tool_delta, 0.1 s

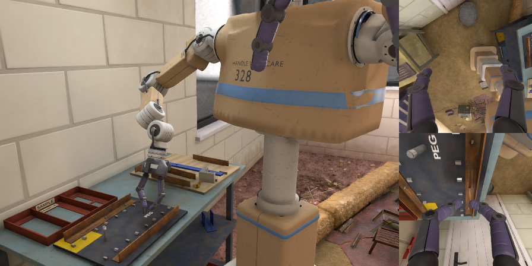R -167 453 860, -17 93 -32, 86 -2 -50, 13, tips 0 -15 146, 0 15 147. L 116 4 296, 0 100 0, -64 0 77, 126, tips 0 75 146, 0 -74 147. Base. Camera 1391, 0 25 97, 100 1 0

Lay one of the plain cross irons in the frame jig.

R524455482505499510500t500500500i500500499 L499501499 B500500500
